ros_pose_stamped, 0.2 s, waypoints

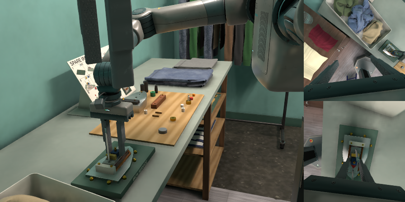R 564 24 72, 0 0 -100, 96 -27 0, 36. L 444 480 470, 0 0 -100, 50 -86 0, 128. Base. Camera 338 871 565, 11 -93 -35, -99 -10 -4
right_pose: {position: {x: 0.5638, y: 0.0238, z: 0.0716}, orientation: {x: -0.796, y: -0.605, z: 0.000, w: 0.002}}
right_gripper: {position: 0.0359}
left_pose: {position: {x: 0.4437, y: 0.4802, z: 0.4700}, orientation: {x: 0.966, y: 0.260, z: -0.001, w: 0.001}}
left_gripper: {position: 0.1280}
base: {forward: 0.0000, left: 0.0000, turn_left: 0.000}

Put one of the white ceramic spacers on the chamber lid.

right_pose: {position: {x: 0.5630, y: 0.0239, z: 0.0916}, orientation: {x: -0.796, y: -0.605, z: -0.001, w: 0.002}}
left_pose: {position: {x: 0.4437, y: 0.4803, z: 0.4699}, orientation: {x: 0.966, y: 0.260, z: -0.001, w: 0.001}}
base: {forward: 0.0000, left: 0.0001, turn_left: 0.001}
